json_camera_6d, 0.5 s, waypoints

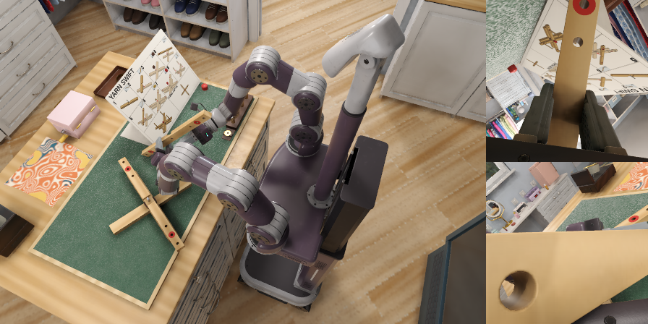R -230 -52 1200, -80 60 -5, -41 -48 78, 0. L -308 -74 1305, -24 -69 68, -76 -30 -57, 31. Base. Camera 1214, -3 -51 -86
{"right": {"position": [-0.230, -0.052, 1.200], "rotation": [-0.442, -0.645, -0.623, -0.406, -0.475, 0.780], "gripper": 0.000}, "left": {"position": [-0.308, -0.074, 1.305], "rotation": [-0.605, 0.654, 0.455, -0.760, -0.304, -0.574], "gripper": 0.031}, "base": [0.000, 0.000, 0.000]}

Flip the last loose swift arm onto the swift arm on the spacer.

{"right": {"position": [-0.218, -0.057, 1.202], "rotation": [-0.444, -0.644, -0.623, -0.406, -0.476, 0.780], "gripper": 0.000}, "left": {"position": [-0.308, -0.073, 1.291], "rotation": [-0.638, 0.626, 0.448, -0.738, -0.331, -0.588], "gripper": 0.000}, "base": [0.000, 0.000, 0.000]}
